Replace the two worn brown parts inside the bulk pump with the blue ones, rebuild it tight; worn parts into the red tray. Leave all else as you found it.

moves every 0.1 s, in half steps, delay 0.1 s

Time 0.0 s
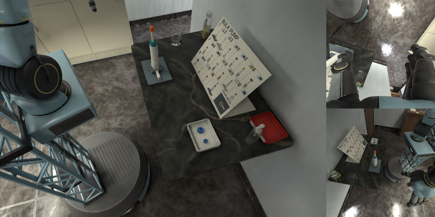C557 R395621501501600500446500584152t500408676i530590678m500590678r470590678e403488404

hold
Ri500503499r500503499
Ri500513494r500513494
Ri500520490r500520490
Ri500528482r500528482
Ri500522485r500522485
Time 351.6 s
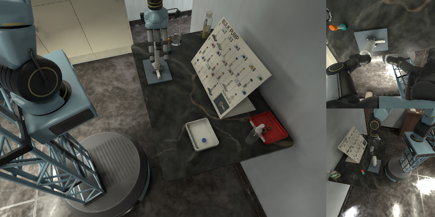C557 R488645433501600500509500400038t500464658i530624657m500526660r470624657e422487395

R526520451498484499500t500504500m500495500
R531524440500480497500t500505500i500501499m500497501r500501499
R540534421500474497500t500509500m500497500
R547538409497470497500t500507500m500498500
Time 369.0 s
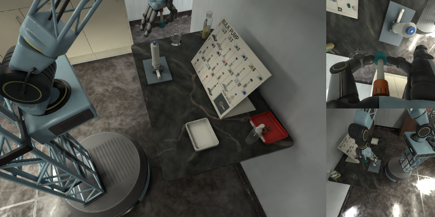C557 R490641473501600501413501450028t500473657i530602674m500524660r470599675e482516370

R488498468499464502500
R488502468499464502500
R484506454499450502500e517510453
R479508439500434503500
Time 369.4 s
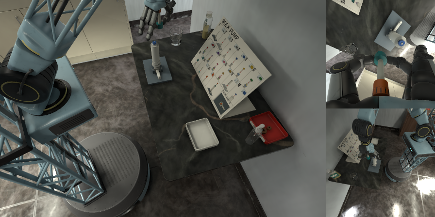C557 R487640466501600500432501427028t500473657i530602674m500524660r470599675e484517362

R475510431500428503500
R474514435499430502500
R483524456499452502500
R493530478499476502500
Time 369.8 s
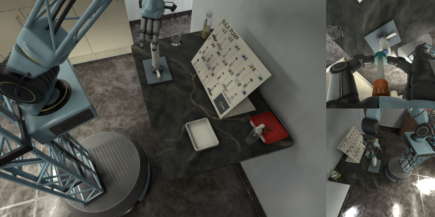C557 R481643452500600500478500403028t500473657i530602674m500524660r470599675e487520350

R498520493
R498506499500498500500
hold
R500500500
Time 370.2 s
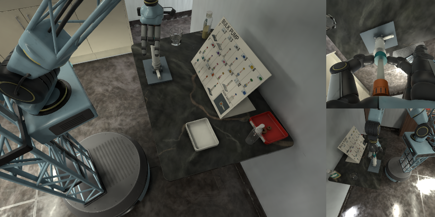C557 R481646450500600500485500401028t500473657i530602674m500524660r470599675e488521349

hold
hold
hold
hold
R502502501499500502500
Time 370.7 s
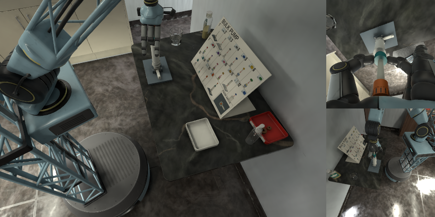C557 R481646450500600500484500401028t500473657i530602674m500524660r470599675e488521350

R500506503
R500510503
R499510502
R500508500
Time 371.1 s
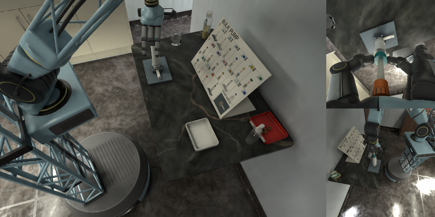C557 R481648451499600500484500401028t500473657i530602674m500524660r470599675e489522351

R500508500
R500510500
R500510500
R500508500
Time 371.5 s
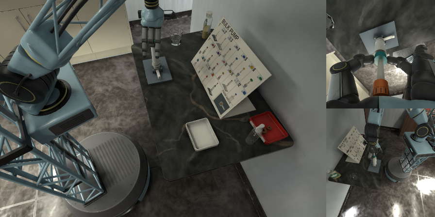C557 R481650451499600500484500401028t500473657i530602674m500524660r470599675e490523352

R498506499
R498504499
hold
hold
